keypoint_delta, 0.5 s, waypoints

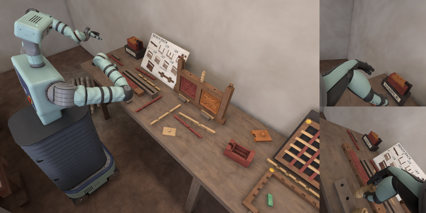R -331 837 1123, 0 100 0, 48 0 88, 17, tips 12 23 105, 21 52 106, 5 53 106. L -470 700 1425, 78 50 38, 44 0 -90, 70, tips 13 2 104, 20 -80 105, 6 -80 105. Base. Camera 1001, 0 72 69, 100 0 0

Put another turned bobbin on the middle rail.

R643390462510500514503499482t502507498i499496499m500497498 L500500500502500496498500504t500500500i500500500m500499500
